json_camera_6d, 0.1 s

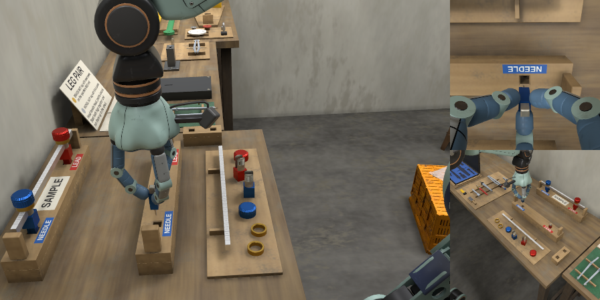R -106 60 642, 4 86 51, -46 47 -75, 12, tips 0 -14 146, 12 7 145, -12 6 145. Camera 477, -3 -86 -50
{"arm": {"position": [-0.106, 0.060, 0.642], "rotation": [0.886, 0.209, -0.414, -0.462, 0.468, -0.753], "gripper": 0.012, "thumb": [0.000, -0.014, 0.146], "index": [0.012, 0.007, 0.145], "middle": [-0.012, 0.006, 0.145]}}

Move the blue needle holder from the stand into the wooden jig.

{"arm": {"position": [-0.106, 0.066, 0.645], "rotation": [0.886, 0.208, -0.414, -0.462, 0.464, -0.756], "gripper": 0.000, "thumb": [0.000, -0.012, 0.144], "index": [0.009, 0.005, 0.144], "middle": [-0.010, 0.005, 0.144]}}
